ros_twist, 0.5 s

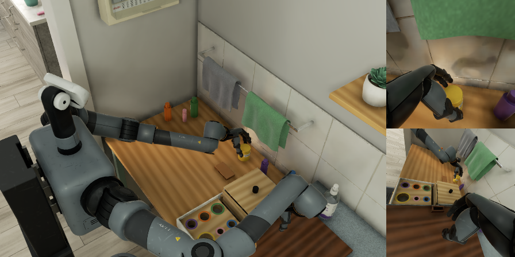R 533 -421 256, -19 -8 -98, 53 83 -17, 30, tips 17 23 124, 26 70 125, 6 70 125, -15 70 121. L 769 26 66, 28 -42 -86, -84 -54 -1, 69, tips 16 -3 124, 28 -90 125, 6 -88 125, -13 -40 66. Base. Camera -88 -843 1354, 40 59 -70, 83 -56 0

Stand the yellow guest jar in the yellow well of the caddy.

right_twist: {linear: {x: 0.000, y: 0.000, z: 0.000}, angular: {x: 0.00, y: 0.00, z: 0.00}}
right_gripper: {position: 0.030}
right_thumb: {thumb_x: 0.000, thumb_y: 0.000, thumb_z: 0.000}
right_index: {index_x: 0.000, index_y: 0.000, index_z: 0.000}
right_middle: {middle_x: 0.000, middle_y: 0.000, middle_z: 0.000}
right_ring: {ring_x: 0.000, ring_y: 0.000, ring_z: 0.000}
left_twist: {linear: {x: 0.000, y: 0.000, z: 0.000}, angular: {x: 0.00, y: 0.00, z: 0.00}}
left_gripper: {position: 0.056}
left_thumb: {thumb_x: 0.000, thumb_y: -0.009, thumb_z: 0.000}
left_index: {index_x: -0.001, index_y: 0.009, index_z: 0.000}
left_middle: {middle_x: 0.000, middle_y: 0.016, middle_z: 0.000}
left_ring: {ring_x: 0.000, ring_y: 0.000, ring_z: 0.000}
cmd_vel: {linear: {x: 0.000, y: 0.000}, angular: {z: 0.000}}
